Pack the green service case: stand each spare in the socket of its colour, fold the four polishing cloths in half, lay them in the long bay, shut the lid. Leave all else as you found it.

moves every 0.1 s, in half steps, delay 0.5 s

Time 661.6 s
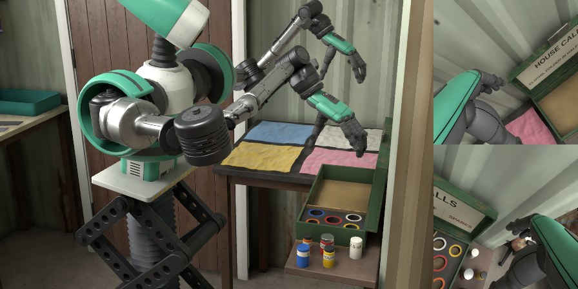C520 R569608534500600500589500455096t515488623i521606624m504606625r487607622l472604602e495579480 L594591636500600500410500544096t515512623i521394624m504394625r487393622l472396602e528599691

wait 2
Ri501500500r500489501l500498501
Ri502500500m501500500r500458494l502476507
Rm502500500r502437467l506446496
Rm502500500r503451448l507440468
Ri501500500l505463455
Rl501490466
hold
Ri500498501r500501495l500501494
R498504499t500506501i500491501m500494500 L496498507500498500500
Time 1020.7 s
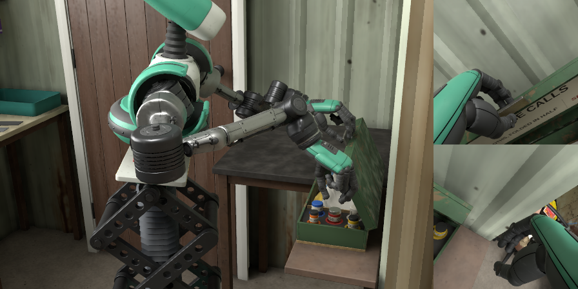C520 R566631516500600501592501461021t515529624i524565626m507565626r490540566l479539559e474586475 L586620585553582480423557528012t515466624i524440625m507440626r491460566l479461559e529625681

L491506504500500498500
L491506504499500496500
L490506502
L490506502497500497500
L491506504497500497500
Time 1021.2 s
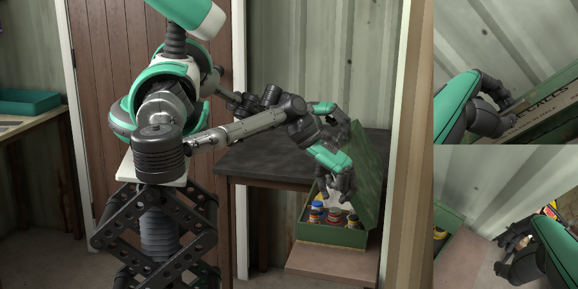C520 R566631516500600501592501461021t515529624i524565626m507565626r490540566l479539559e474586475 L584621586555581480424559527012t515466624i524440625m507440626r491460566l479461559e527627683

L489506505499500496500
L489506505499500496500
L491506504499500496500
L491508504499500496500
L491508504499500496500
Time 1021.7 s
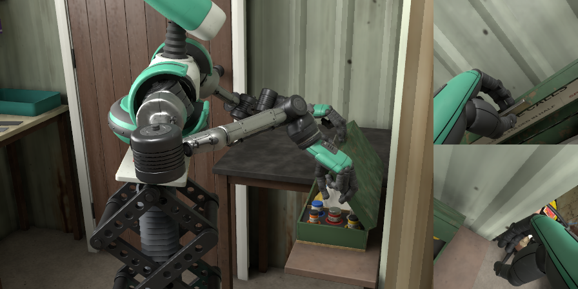C520 R566631516500600501592501461021t515529624i524565626m507565626r490540566l479539559e474586475 L581623587558579479426562527012t515467624i524440625m507440626r491460566l479461559e524628685

L490508502497500497500t499500500
L490506502497500497500
L490508502499500496500e496500509
L493508504499500496500
L493508504499500496500
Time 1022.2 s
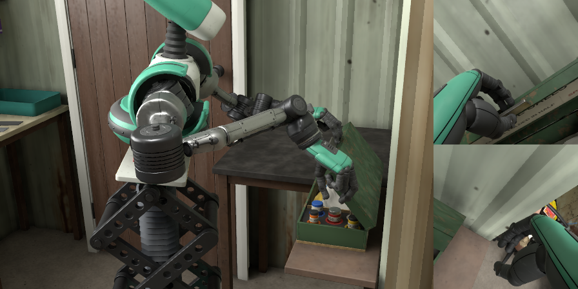C520 R566631516500600501592501461021t515529624i524565626m507565626r490540566l479539559e474586475 L578625588561576478428564526012t515467624i524440625m507440626r491460566l479461559e522630687

L491508504499500496500
L490508502499500496500
L492508502499500496500
L492508502499500496500t501499500
L491508504497500497500
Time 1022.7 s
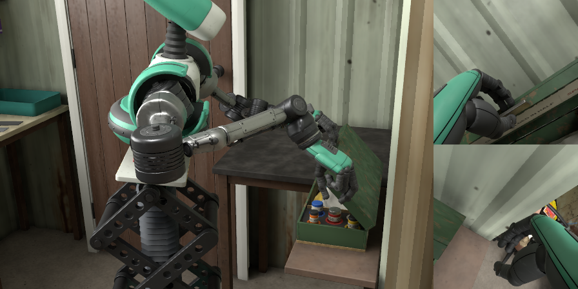C520 R565631516500600501592501461021t515529624i524565626m507565626r490540566l479539559e474586475 L576627589563574477430567525012t515467624i524440625m507440626r491460566l479461559e520631689

L491508504497500497500
L493508504499500496500
L492508502499500496500
L492510502499500496500
L493510504499500496500t500498500
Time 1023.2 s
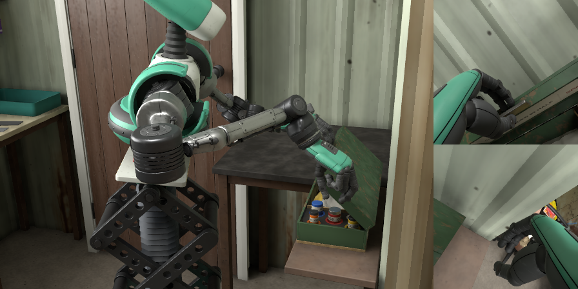C520 R566631516500600501592501461021t515529624i524565626m507565626r490540566l479539559e474586475 L574629590566571476433570524013t515467624i524440625m507440626r491460566l479461559e517632690

L493510504499500496500
L492508502
L492508502497500497500
L493508504497500497500
L493510504499500496500
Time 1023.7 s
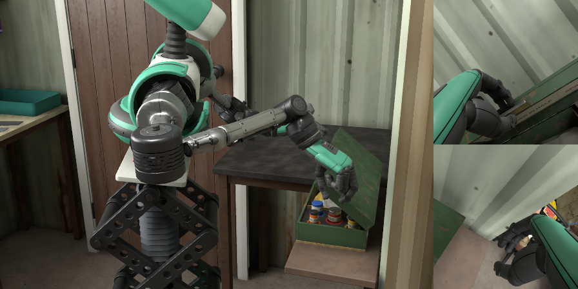C520 R566631516500600501592501461021t515529624i524565626m507565626r490540566l479539559e474586475 L572631590568569475435573523013t515467624i524440625m507440626r491460566l479461559e515634692

L495510503499500496500
L494510501499500496500
L494510501499500496500
L495510503499500496500
L495510503499500496500
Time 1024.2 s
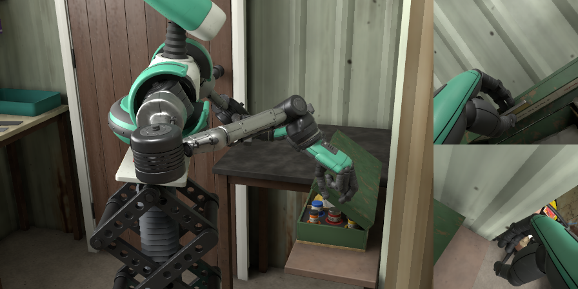C520 R566631516500600501592501461021t515529624i524565626m507565626r490540566l479539559e474586475 L570634591570566474438575522012t515466625i524440625m507440626r491460566l479461559e512635694

L495510503499500496500
L492510502497500497500
L492510502497500497500
L492510502499500496500
L494510501499500496500t500499499
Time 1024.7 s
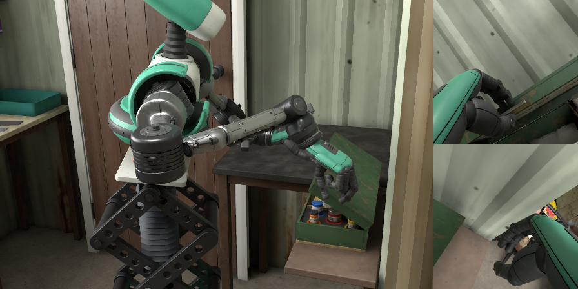C520 R566631516500600501592501461021t515529624i524565626m507565626r490540566l479539559e474586475 L569636592572564473440577522012t515466625i524440625m507440626r491460566l479461559e509636695

L495510503499500496500
L495510503499500496500e499498502
L495510503499500496500
L494510501497500497500
L494510501497500497500
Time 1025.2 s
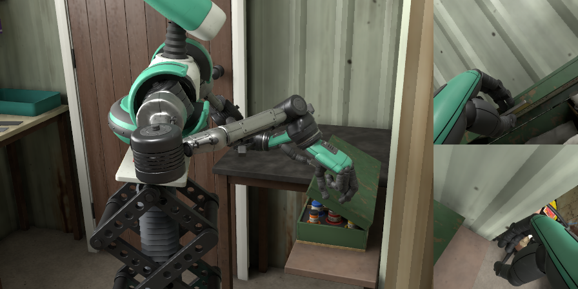C520 R566631516500600501592501461021t515529624i524565626m507565626r490540566l479539559e474586475 L567639592574561473443579521012t515467625i524440625m507440626r491460566l479461559e507637696

L494510501499500496500
L496510501499500496500
L496510501499500496500
L495510503499500496500
L495512503499500496500
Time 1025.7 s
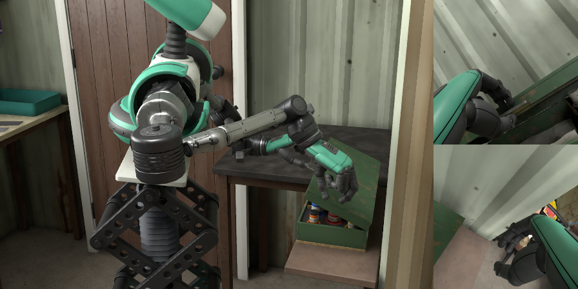C520 R566631516500600501592501461021t515529624i524565626m507565626r490540566l479539559e474586475 L566642593577558472446582519012t515467624i524440625m507440626r491460566l479461559e505637697

L496512501497500497500t499498500
L496510501499500496500
L496510501499500496500
L496512501499500496500
L496512501497500497500
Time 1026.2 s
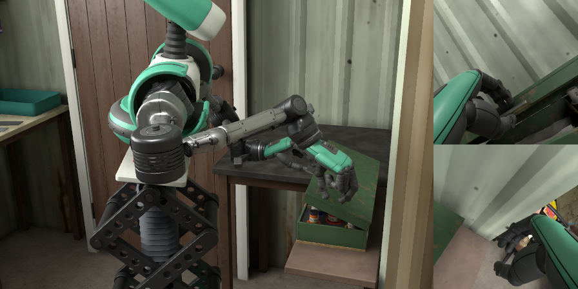C520 R566631516500600501592501461021t515529624i524565626m507565626r490540566l479539559e474586475 L564645593579555471449584519012t515467624i524440625m507440626r491460566l479461559e504638697

L497510503499500496500t500499500
L497510503499500496500
L496510501499500496500t501498500
L496512501497500497500
L496512501497500497500
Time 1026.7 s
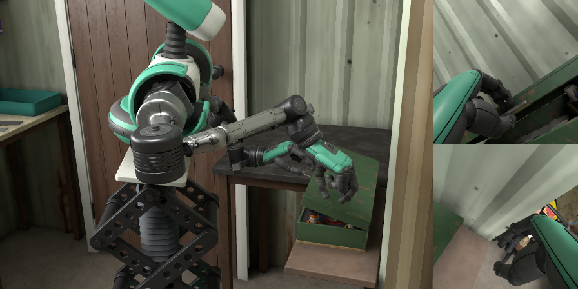C520 R566631516500600501592501461021t515529624i524565626m507565626r490540566l479539559e474586475 L564648593580552471452586518012t514467624i524440625m507440626r491460566l479461559e502638697

L496512501499500496500
L496512501499500496500
L498510500499500496500t501498499
L498510500499500496500
L498510500499500496500
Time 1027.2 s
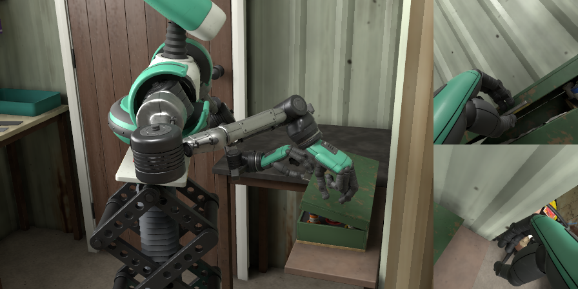C520 R566631516500600501592501461021t515529624i524565626m507565626r490540566l479539559e474586475 L563651594582548470454588516012t515467625i524440625m507440626r491460566l479461559e501639697

L498510500
L498508500500500498500
hold
hold
hold
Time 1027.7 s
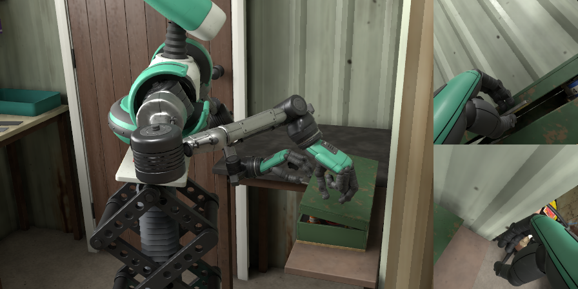C520 R566631516500600501592501461021t515529624i524565626m507565626r490540566l479539559e474586475 L562653594584545469457589516012t515466624i524440625m507440626r491460566l479461559e500640697

hold
L500500500
L498502500500498498500i500499501
L498504500
L498504500
L500504500498500499500
L500506502
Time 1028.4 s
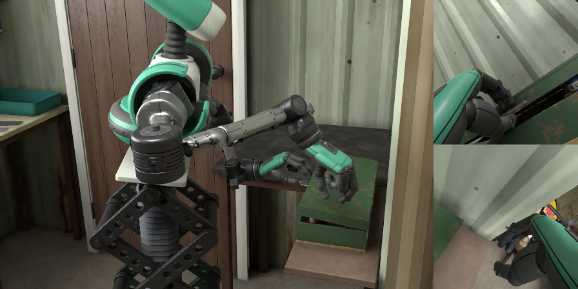C520 R566631516500600501592501461021t515529624i524565626m507565626r490540566l479539559e474586475 L562655594584544469459590515012t515467624i524440625m507440626r491460566l479461559e499640696

L499506502500500498500
L498508500500500498500e506498499
L500508500t499499500i500499500
L500504500500500498500
L498506500500500498500
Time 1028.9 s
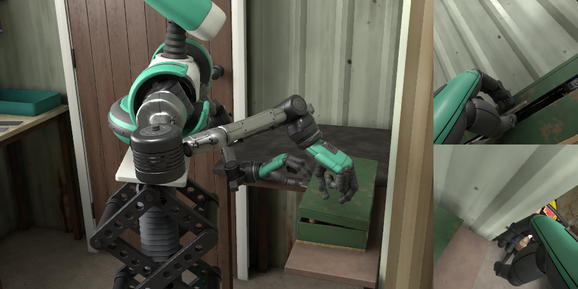C520 R565631516500600501592501461021t515529624i524565626m507565626r490540566l479539559e474586475 L561656594585542469460591514012t515467624i523440626m507440626r491460566l479461559e499641696

L498506500t500498499
L500508500
L500506500500500498500i500500499
L500506500
L500506500
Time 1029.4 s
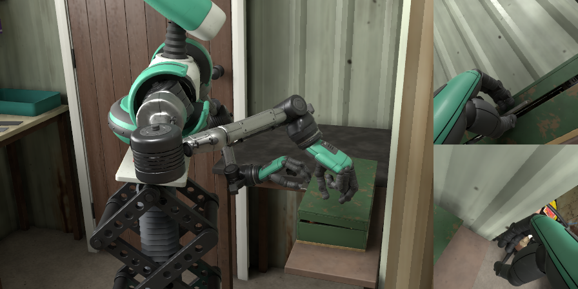C520 R565631516500600501592501461021t515529624i524565626m507565626r490540566l479539559e474586475 L561658594586541469462591514013t515467625i523440626m507440626r491460566l479461559e500641696

L498506500
L498506500i500500501
L498506500t499498500
L500506500
L500506502t500501501
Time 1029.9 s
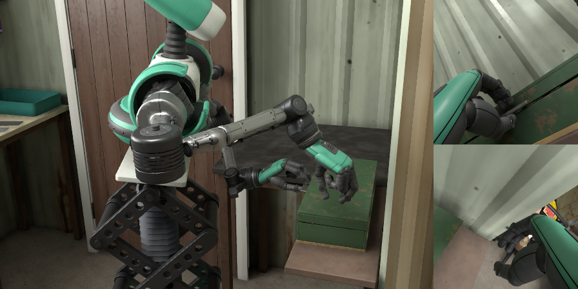C520 R566631516500600501592501461021t515529624i524565626m507565626r490540566l479539559e474586475 L561660594586540469463592513012t515467624i523440625m507440626r491460566l479461559e499641695

L500506502500500498500
L500506500
L500506500
Li500501499
Lm499501499
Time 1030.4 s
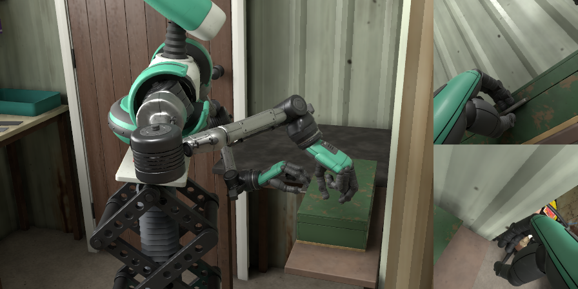C520 R565631516500600501592501461021t515529624i524565626m507565626r490540566l479539559e474586475 L561662594586540469463592513011t514465624i523440626m507440626r491460566l479461559e499642694

L502504500i500502499
Lm500502499
Li500503499m500503499
L500500500
Li500504499
Lm500503499
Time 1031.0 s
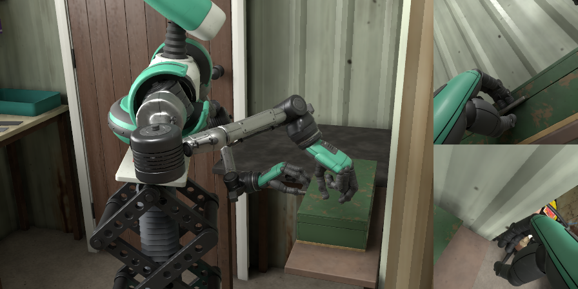C520 R565631516500600501592501461021t515529624i524565626m507565626r490540566l479539559e474586475 L561663594587538469464592513014t515467625i524438625m506438626r491460566l479461559e499642694

Lm500503499
Li499503500m500503499
Lm500503499
Rt500495500i500504500m500505500 Lt500505500i499498500m500498500
Rt500490500i500510500m500510500 L497502503t500510499i500491499m500491499
R500498500t500485500i500515500m500515500 L493500504t500515499i500487499m500485499
R500496500t500483500i500517500m500516500 L489496505t500517500i500480500m500481500
R500494500t500482500i500517500m500517500 L487496505t500518500i500481500m500482500
R500494500t500482500i500517500m500517500 L485498506t500518500i500482500m500483501
R500494500t500485500i500514500m500517499 L483496506t500518500i500486501m500483501
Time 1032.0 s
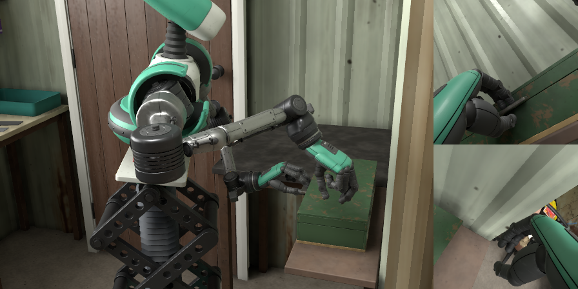C520 R565631516500600501592501461024t515528624i524566626m507566626r490540566l479539559e474586475 L561662594587538469464592513014t515468625i524439626m506439625r491460566l479461559e499642694

Rt500486498i500513498m500514499 L483496506500500502500t501515500i500484500m500483500
R500496500i500508498 L485494506501500504500t500513499i500488499m500487500
R500494500 L485494506501500504500i500493498
L485494506501500504500t500504499m500497500
R498496500 L487496505
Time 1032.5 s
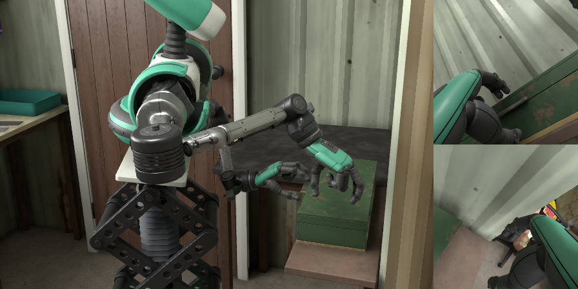C520 R566630516500600501592501461075t515502625i524592626m507592626r490540566l479539559e474586475 L558662596587539469463592513066t515493625i524412625m506413625r491460566l479461559e498642696

R498496500 L490496502500500502500
L492496502
L494498501500500502500
hold
hold
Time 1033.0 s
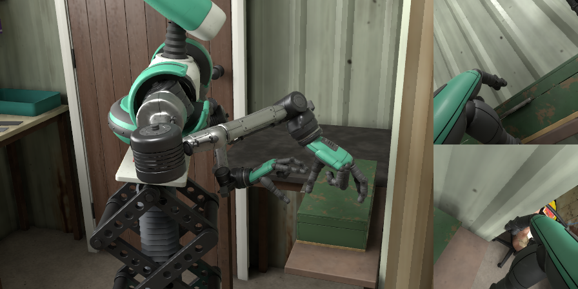C520 R566629516500600501592501461096t515488623i524605624m507606625r490540566l479539559e474586475 L554661597586541469461591514096t515512623i524398625m507394626r491460566l479461559e496641698

hold
hold
B499500500
B491500500
R500498500 B476500500
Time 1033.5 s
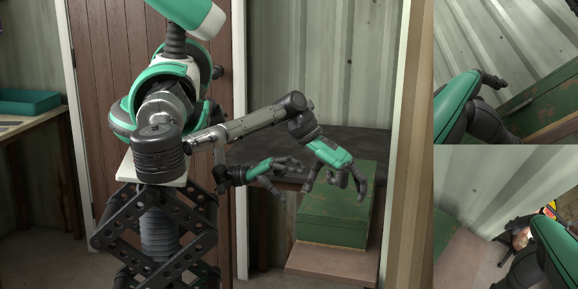C520 R565628516500600501592501461096t515488623i524605624m507606625r490540566l479539559e474586475 L552660598585543469459590514096t515512623i524399626m507394626r491460566l479461559e495641699

B460500499
R486492501 B449500499
B445500499
L496498501 B449500500
B461500500
B477500500
hold
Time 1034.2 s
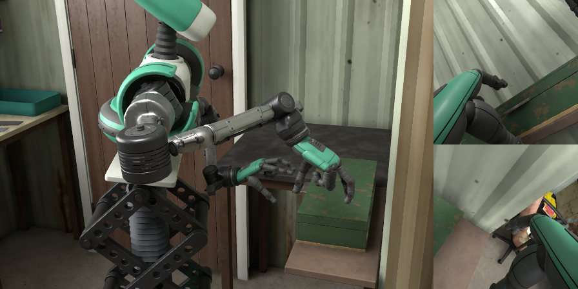C520 R555629516499600501592501461096t515488623i524606624m507606625r490540566l479539559e465586475 L542661598585543469459590514096t515512623i524399626m507394626r491460566l479461559e486641699

hold
hold
hold
hold
hold
